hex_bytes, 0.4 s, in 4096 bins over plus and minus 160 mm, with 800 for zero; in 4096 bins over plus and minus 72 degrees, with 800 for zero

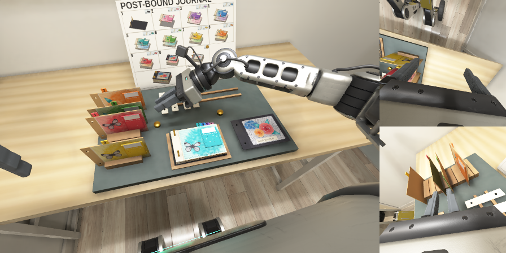R -86 360 337, -84 50 -19, -9 22 97, 20. L -324 258 87, 0 100 0, -96 0 -26, 110. Base. Head -15 54. Camera 1258, 0 81 58, 100 0 0

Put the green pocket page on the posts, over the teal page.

87389D9068138F66B7D1B800800800800800800000800800800800800
